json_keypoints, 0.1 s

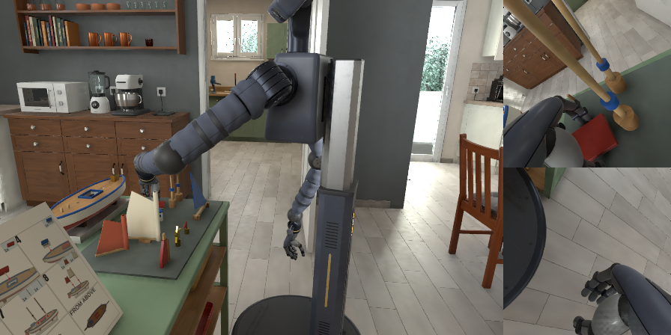R 89 -339 417, -56 -15 -81, 83 -6 -56, 31, tips 15 24 124, 21 70 125, 4 70 125, -12 70 122, -28 73 110. L 575 104 775, 0 1 -100, -54 84 1, 62, tips 15 -8 124, 23 -86 126, 7 -85 125, -10 -40 66, -21 -39 60. Base. Camera -252 1135 1286, 36 -89 -27, -93 -38 1
{"right": {"points": [156.0, -320.1, 514.5, 67.7, -337.1, 431.1, 109.7, -340.0, 402.7], "thumb": [15.1, 24.0, 124.0], "index": [20.9, 69.6, 125.1], "middle": [4.1, 69.9, 124.8], "ring": [-12.4, 70.4, 121.7], "little": [-27.7, 72.7, 109.6]}, "left": {"points": [575.6, 102.8, 895.3, 553.4, 138.7, 775.7, 597.4, 69.4, 774.9], "thumb": [14.9, -8.3, 124.5], "index": [23.5, -85.7, 125.5], "middle": [6.7, -85.1, 125.5], "ring": [-10.1, -40.3, 66.2], "little": [-21.5, -39.0, 60.0]}, "base": [0.0, 0.0, 0.000]}

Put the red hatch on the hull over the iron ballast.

{"right": {"points": [156.0, -320.1, 514.5, 67.5, -337.1, 431.2, 109.8, -340.1, 402.5], "thumb": [15.2, 23.7, 124.0], "index": [20.9, 69.7, 125.1], "middle": [4.1, 70.0, 124.9], "ring": [-12.5, 71.2, 121.7], "little": [-27.5, 72.7, 109.6]}, "left": {"points": [575.6, 102.9, 895.4, 555.5, 135.4, 775.7, 595.3, 72.8, 775.0], "thumb": [14.9, -12.4, 124.5], "index": [23.5, -81.2, 125.5], "middle": [6.7, -80.0, 125.5], "ring": [-10.1, -40.3, 66.3], "little": [-21.0, -38.3, 59.5]}}
